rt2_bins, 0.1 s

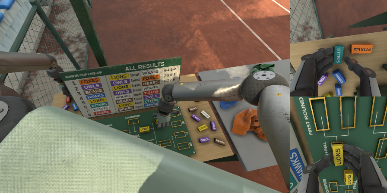R 389 21 44, -1 0 -100, -86 -51 0, 20, tips 0 -20 144, 23 18 146, 0 18 146, -23 18 146. L 375 646 39, 0 0 -100, 32 -95 0, 29, tips 0 24 144, 23 -23 146, 0 -23 146, -23 -22 146. Base. Head 20 60. Camera 117 27 799, 46 17 -87, 34 -94 0

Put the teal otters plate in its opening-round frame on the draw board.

0 128 128 125 128 128 128 244 128 121 131 128 132 130 128 132 130 128 132 130 128 128 124 128 128 128 202 128 126 128 128 130 128 128 130 128 128 130 128 128 128 128 128 128
